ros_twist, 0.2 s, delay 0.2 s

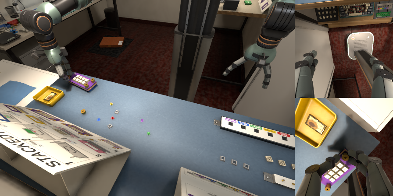R 403 -475 48, 0 0 -100, -79 -62 0, 19, tips 0 -18 145, 12 18 146, -12 18 146. L 173 263 62, -1 -1 -100, -13 -99 1, 126, tips 0 75 145, 12 -74 147, -12 -74 147. Base. Camera 749 74 471, -61 -27 -75, -37 93 -3

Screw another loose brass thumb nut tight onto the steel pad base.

right_twist: {linear: {x: -0.002, y: 0.002, z: 0.016}, angular: {x: 0.00, y: 0.00, z: 1.71}}
right_gripper: {position: 0.020}
right_thumb: {thumb_x: 0.000, thumb_y: 0.000, thumb_z: 0.000}
right_index: {index_x: 0.000, index_y: 0.000, index_z: 0.000}
right_middle: {middle_x: 0.000, middle_y: -0.007, middle_z: 0.000}
left_twist: {linear: {x: 0.000, y: 0.000, z: 0.000}, angular: {x: 0.00, y: 0.00, z: 0.00}}
left_gripper: {position: 0.126}
left_thumb: {thumb_x: 0.000, thumb_y: 0.000, thumb_z: 0.000}
left_index: {index_x: 0.000, index_y: 0.000, index_z: 0.000}
left_middle: {middle_x: 0.000, middle_y: 0.000, middle_z: 0.000}
cmd_vel: {linear: {x: 0.000, y: 0.000}, angular: {z: 0.00}}
